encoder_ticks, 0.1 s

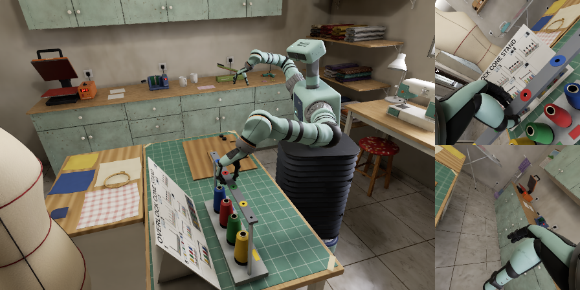R joints 140 116 -107 128 -130 103 -151, 400 -398 1142, 0 -1 -100, 91 -42 0, 81, tips 13 -10 103, 18 89 104, 3 90 105. L joints 53 97 -26 62 112 -85 26, 492 659 1119, -1 3 -100, -94 -33 0, 21, tips 13 -21 104, 20 -55 105, 5 -55 105. Torso joints 229. Base. Camera 488 1316 1607, 5 -88 -48, -100 -3 -4
3642,3367,828,3506,567,3224,335,81,13,-10,103,18,89,104,3,90,105,2647,3150,1750,2748,3327,1077,2346,21,13,-21,104,20,-55,105,5,-55,105,229,0,0,2048

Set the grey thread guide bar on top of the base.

3642,3367,828,3506,567,3224,335,81,13,-10,103,18,89,104,3,90,105,2641,3150,1750,2750,3327,1083,2344,6,14,-36,101,19,-46,102,5,-48,102,229,0,0,2048
